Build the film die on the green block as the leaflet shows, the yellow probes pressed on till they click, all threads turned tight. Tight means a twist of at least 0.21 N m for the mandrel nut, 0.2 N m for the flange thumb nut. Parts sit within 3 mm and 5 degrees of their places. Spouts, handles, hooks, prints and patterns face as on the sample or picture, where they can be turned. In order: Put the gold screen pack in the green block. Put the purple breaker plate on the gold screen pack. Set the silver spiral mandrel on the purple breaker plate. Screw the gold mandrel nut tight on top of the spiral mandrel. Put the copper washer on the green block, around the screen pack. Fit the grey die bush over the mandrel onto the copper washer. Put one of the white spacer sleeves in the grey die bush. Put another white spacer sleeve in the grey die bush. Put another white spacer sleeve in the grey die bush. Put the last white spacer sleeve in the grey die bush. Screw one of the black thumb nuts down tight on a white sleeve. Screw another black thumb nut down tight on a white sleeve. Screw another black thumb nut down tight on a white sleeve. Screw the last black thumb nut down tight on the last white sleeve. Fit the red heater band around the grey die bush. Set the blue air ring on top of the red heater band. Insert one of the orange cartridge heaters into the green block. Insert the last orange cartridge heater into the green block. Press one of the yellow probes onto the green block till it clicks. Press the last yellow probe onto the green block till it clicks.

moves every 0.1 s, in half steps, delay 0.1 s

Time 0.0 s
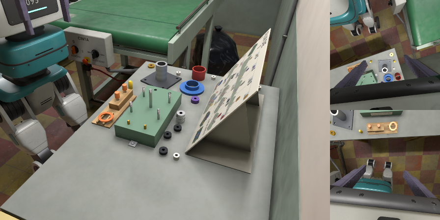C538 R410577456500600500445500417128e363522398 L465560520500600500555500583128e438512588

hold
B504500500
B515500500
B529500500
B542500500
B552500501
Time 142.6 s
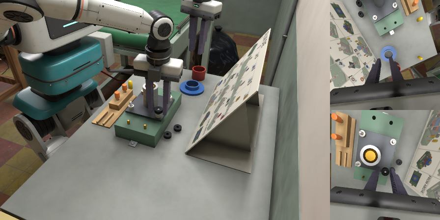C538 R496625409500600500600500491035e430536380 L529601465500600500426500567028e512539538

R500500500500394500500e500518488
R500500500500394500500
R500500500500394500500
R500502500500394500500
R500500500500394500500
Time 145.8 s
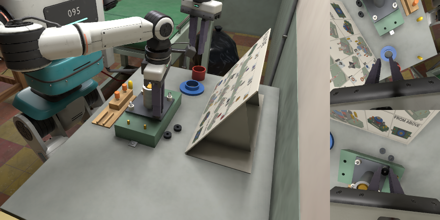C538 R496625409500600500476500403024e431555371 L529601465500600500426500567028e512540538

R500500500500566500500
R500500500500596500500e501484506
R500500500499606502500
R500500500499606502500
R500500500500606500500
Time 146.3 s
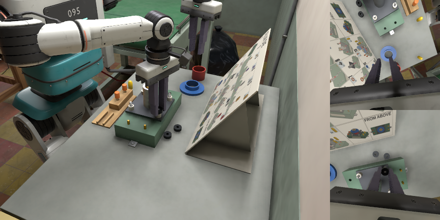C538 R496625409500600500418500443024e431552372 L529601465500600500426500567028e512540538

R500500500500606500500
R500500500500606500500
R498500499500606500500e501484506
R498500499500606500500
R498500499500606500500
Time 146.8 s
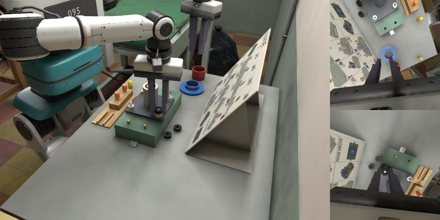C538 R496625409500600500407500538024e431549373 L529601465500600500426500567028e512539538

R498500499500606500500e500482507
R498500499500606500500
R498500499502606501500
R497500501502606501500
R497500501500606500500
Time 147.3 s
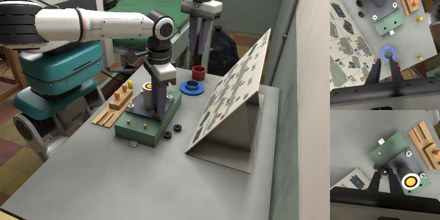C538 R496625409500600500481500598024e431545374 L529601465500600500426500567028e512539538

R497500501500606500500e498478511
R497500501502606501500
R497500501502606501500
R499500502500606500500
R499500502500606500500
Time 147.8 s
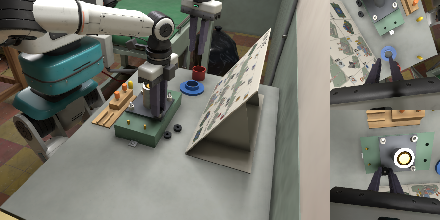C538 R496625409500600500572500569024e430540377 L529601465500600500426500567028e512540538

R499500502500606500500e499474516
R499500502500606500500
R499500502500606500500
R499500502500606500500
R499500502500606500500
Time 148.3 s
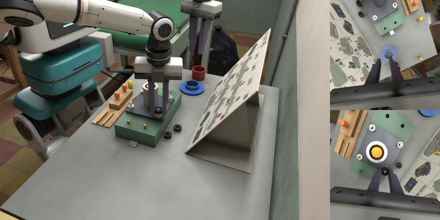C538 R496625409500600500597500477024e430533381 L529601465500600500426500567028e512540538

R499500502500582500500 L500500500
R501500503500540500500
hold
hold
L500500500
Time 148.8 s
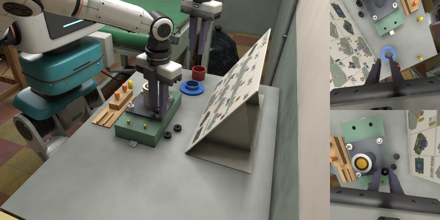C538 R496625409500600500576500434024e430531383 L529601465500600500426500567028e512540538

R501500503500500500511
hold
hold
R500500500500498500500
R501498498500476500500
R501500498500434500500
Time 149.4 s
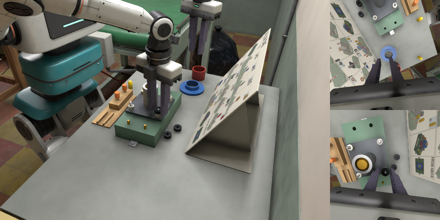C538 R496625409500600500577500436035e430532383 L529601465500600500426500567028e512540538

R501500498500406500500
R498500499500398500500
R500500500500396500500
R500500500500396500500
R500500500500396500500e500518488
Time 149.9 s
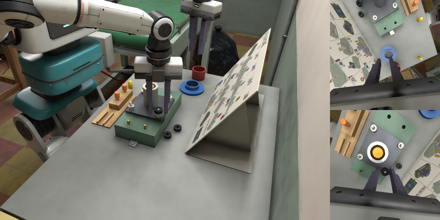C538 R496625409500600500598500519035e430538378 L529601465500600500426500567028e512540538

R500500500500396500500
R500500500500396500500
R501500498500396500500
R500502500500396500500
R500500500502396501500
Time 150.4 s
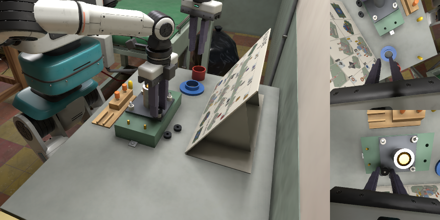C538 R496625409500600500539500592035e431543375 L529601465500600500426500567028e512540538

R500500500502396501500e498514492
R500500500500396500500
R499500502500396500500
R500500500500398500500
R500502500500420500500
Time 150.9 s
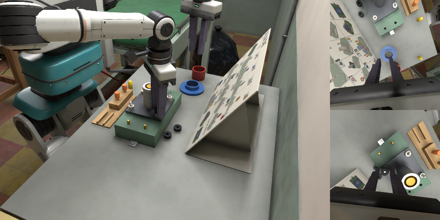C538 R496625409499600500446500584035e431548373 L529601465500600500426500567028e512540538

R500500500500460500500
R500500500
hold
hold
R500500500500500500465
hold
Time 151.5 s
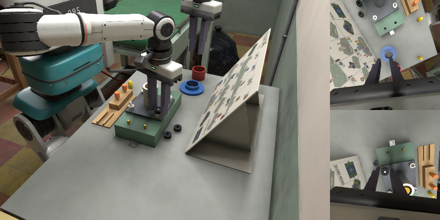C538 R496625409499600499425500566035e431549373 L529601465500600500426500567028e512540538

hold
hold
hold
hold
R500500500500526500500
R500500500500568500500e498488503
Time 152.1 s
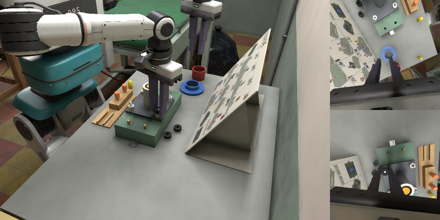C538 R496625409500600499427500568024e431548373 L529601465500600500426500567028e512540538

R500500500500596500500
R500500500500606500500
R499500502500608500500e497478508
R499500502500608500500
R499500502500608500500
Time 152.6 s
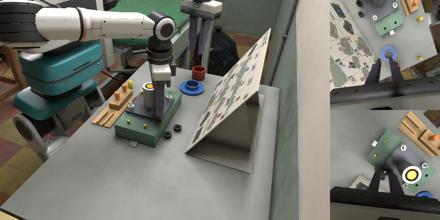C538 R496625409499600500509500600024e431543375 L529601465500600500426500567028e512539538

R499500502500608500500
R499500502500606500500
R499500502500606500500
R499500502500608500500e498474515
R499500502500608500500
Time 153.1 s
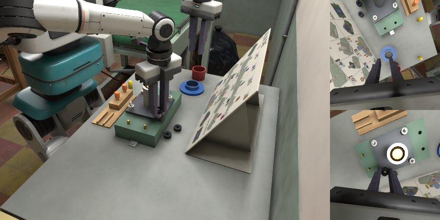C538 R496625409500600501593500536024e430538378 L529601465500600500426500567028e512540538

R499500502500608500500
R499500502500608500500
R499500502500584500500
R499500502500540500500
hold
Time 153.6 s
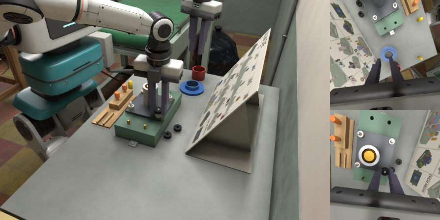C538 R496625409500600501592500460024e430533381 L529601465500600500426500567028e512540538

hold
R499500502500500500511 L496502491500492500512
R499496502 L491502480500482500500
R499478502 L485504467500472500500
R497454498 L482504461500466500500
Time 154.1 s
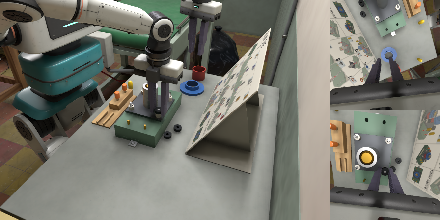C538 R496625409500600501591500458024e430533381 L528601462500600500420500560040e513539535

R487428483 L481504458500462500500
R474432463 L481504458500462500500
R459452441 L481506455500464500500
R447472427499498502500 L481506455498464499500
R442482419 L480504457500462500500e492486460
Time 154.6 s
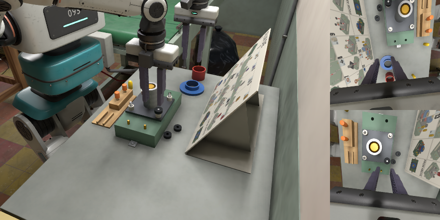C538 R489610400501600501591500459035e417526374 L523603450500600500404500529040e512536524

R439484420 L483504456500462500500
R440486418 L483504456500462500500
R442486419e430498466 L481506458498462499500
R441486421e432510462 L481508458498464499500
R441484421e431524459 L483508456500464500500
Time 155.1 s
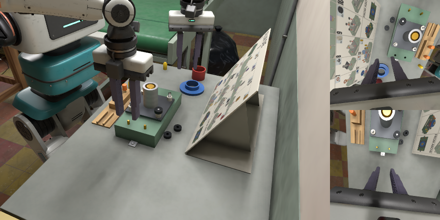C538 R473606378501600500591500459035e398527362 L518604439500600500400500493040e510534512

R439486420 L483508456500462500500
R440486418 L483510456500462500500
R443486422e440532472 L481512458500464500500
R447486427e447534476 L481514458500464500500
R457492440 L483516456498462499500
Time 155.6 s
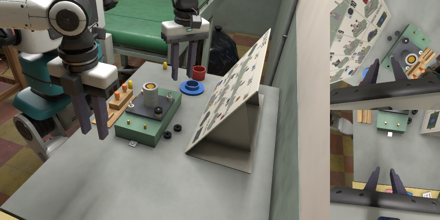C538 R457602356501600500591500460035e380535354 L513607427500600501409500459040e507533500

R472494461 L483518456498462499500
R486496482 L481520458500464500500
L481524458500464500500
L483528456500462500500
L483532456498462499500
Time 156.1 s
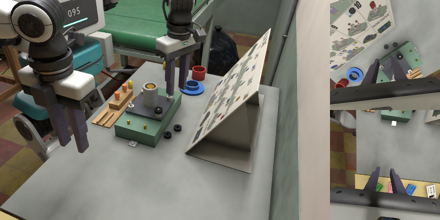C538 R452601349500600500591500459035e377537353 L508613415500600501429500430040e502536488

L481542458498464499500
L481554458500464500500
L484572462500466500500
L488586467498472499500e487538461
L492578479498482499500
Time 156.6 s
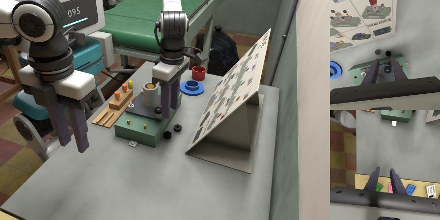C538 R452601349500600500591500460035e377536353 L504628404500600501456501410040e498545475

R500500500 L496558491
L499530497
L500510500500500500500
hold
hold
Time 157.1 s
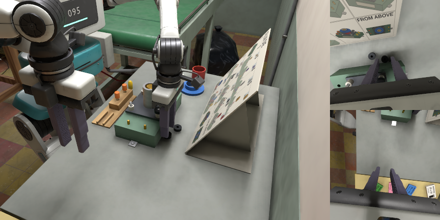C538 R452601349500600500591500460035e377536353 L503638402500600500461500408040e498549473

L500514500
L502526501
L502528501
L500522500
L498512499
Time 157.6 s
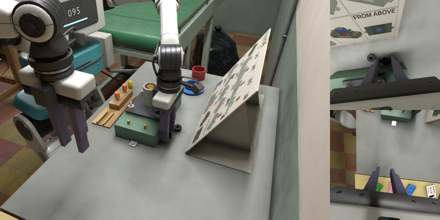C538 R452601349500600500591500459035e377536353 L503644402500600501461500408040e498552473

hold
hold
L500500500500500500460
hold
hold
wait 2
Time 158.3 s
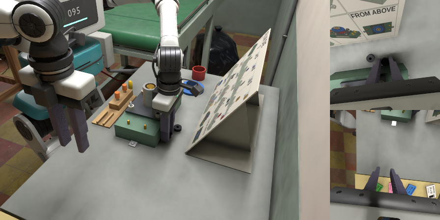C538 R452601349500600500591500459035e377536353 L503644402500600500461500408026e498552472

hold
L500496500
L500478500
L500454500
L500428504
L496410510
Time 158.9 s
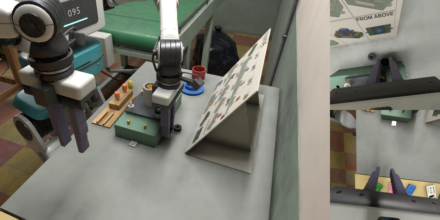C538 R452601349500600500591500459035e377536353 L503635402500600500461500408025e498547474

L493402515
L489402521
L483406532
L478414543
L470430559e501440559
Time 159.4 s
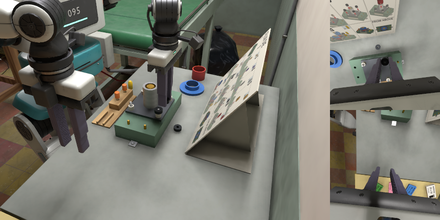C538 R452601349500600500591500460035e377536353 L498608411501600500461500408025e497532484

L463446571e502442569
L456468581
L456490586
L456514586
L459534581
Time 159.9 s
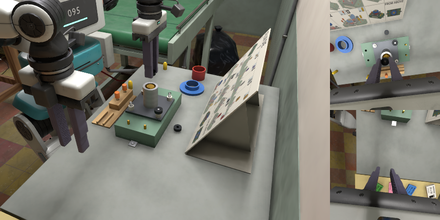C538 R452601349500600500591500459035e377536353 L488603431501600500461500408025e499520504

L469560561
L480576539
L487568520
L495548508
L499524502
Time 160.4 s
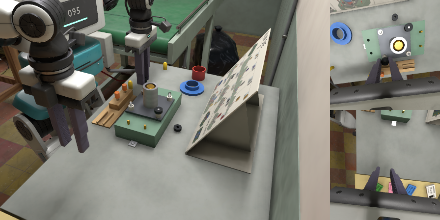C538 R452601349500600500591500459035e377536353 L483619441500600501461501408025e502523507

hold
hold
hold
L500502500498500499500
L501506498e494494501
L502510501
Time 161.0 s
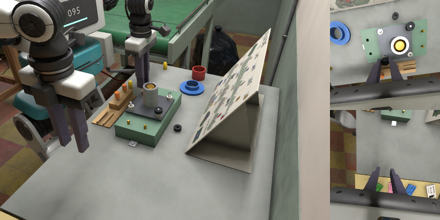C538 R452601349500600500591500459035e377536353 L483621440501600500461500408025e502523507

L500510500
L500510500
L500512500
L500514500
L500514500
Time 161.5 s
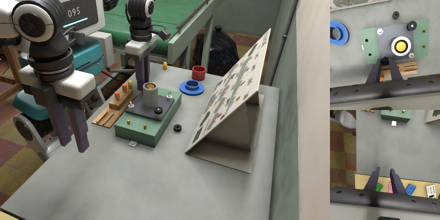C538 R452601349500600500591500459035e377536353 L483624441500600500461500408025e502524506

hold
hold
L500502500498544499500
L500502500498588499500
L500502500499606502500
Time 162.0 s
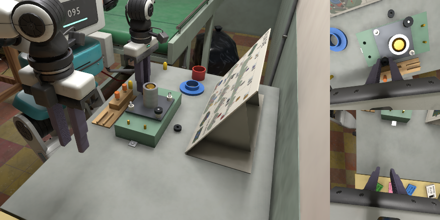C538 R452601349500600500591500460035e377536353 L483624441501600499434500425025e504527506

L500502500499608502500
L500502500500608500500e519528507
L500502500500608500500
L500502500500608500500
L500502500500608500500e516526505
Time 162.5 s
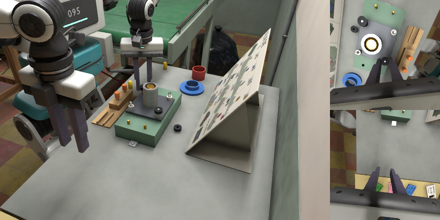C538 R452601349500600500591500459035e377536353 L483624441500600499401500515025e510535508

L500502500500608500500
L500502500500608500500
L500502500500606500500e511522502
L500502500500606500500
L500502500500608500500
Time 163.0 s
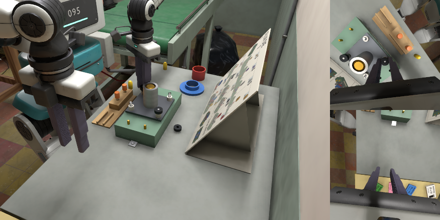C538 R452601349500600500591500459035e377536353 L483625441499600500459500591025e513541508

L500502500500608500500e507520500
L500502500500606500500
L500502500500606500500
L500502500500608500500e506516499
L500502500500608500500
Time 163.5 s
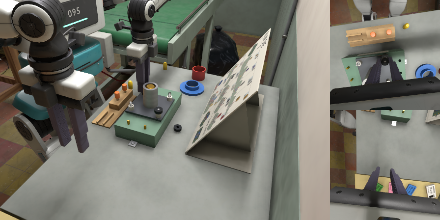C538 R452601349500600500591500459035e377536353 L483625441499600501555500583025e515546508

L500502500500606500500
L500502500500606500500
L500502500500606500500e504514500
L500502500500600500500
L500502500500564500500
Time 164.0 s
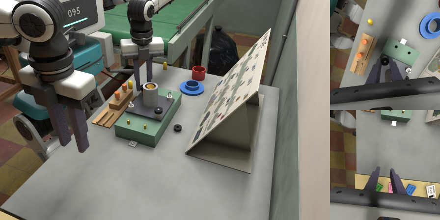C538 R452601349500600500591500460035e377536353 L483625440500600501600500500025e516551507

hold
hold
hold
L500502500500500500510
hold
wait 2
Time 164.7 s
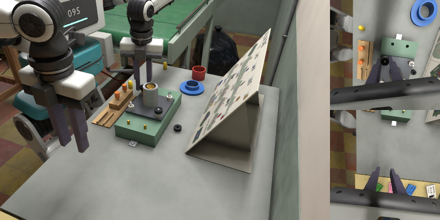C538 R452601349500600500591500459035e377536353 L483625441500600501599500490035e516551507

hold
L500500500
L500500500500476500500
L500500500500434500500e498486503
L500500500500404500500
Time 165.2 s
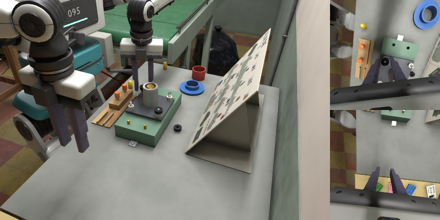C538 R452601349500600500591500459035e377536353 L483625440500600501599500513035e516550507

L500500500500394500500
L501500498500394500500e496484502
L502500501500394500500
L500498500500394500500
L500500500500394500500e494482501
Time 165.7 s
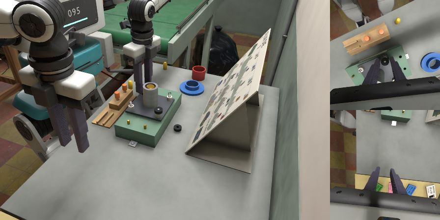C538 R452601349500600500591500460035e377536353 L483625441499600501543500590035e515546508

L500500500500394500500
L498500499500394500500e493478503
L498498499500394500500
L500498500500394500500
L500500500499394502500e491476504
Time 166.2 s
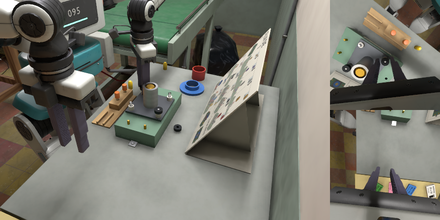C538 R452601349500600500591500459035e377536353 L483625440500600500448500585035e513541508

L500500500500394500500
L500498500500394500500
L500500500500394500500
L500502500500394500500e487474499
L500500500500394500500
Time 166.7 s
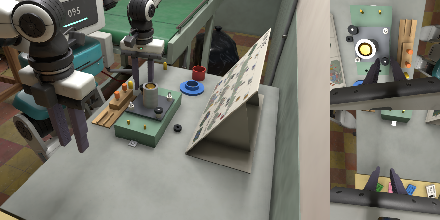C538 R452601349500600500591500459035e377536353 L483625440500600499400500503035e509534507

L500498500500394500500
L500498500500394500500e482470496
L500500500500394500500
L500500500500394500500
L500500500500394500500e475468491
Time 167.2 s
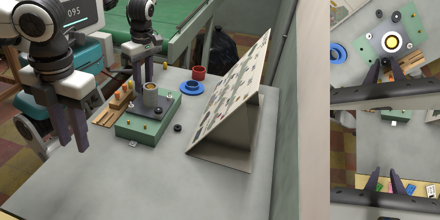C538 R452601349500600500591500459035e377536353 L483625441500600499444500417035e504526506

L500500500500394500500
L500498500500394500500
L500500500500394500500
L502500501500418500500
L500500500500460500500
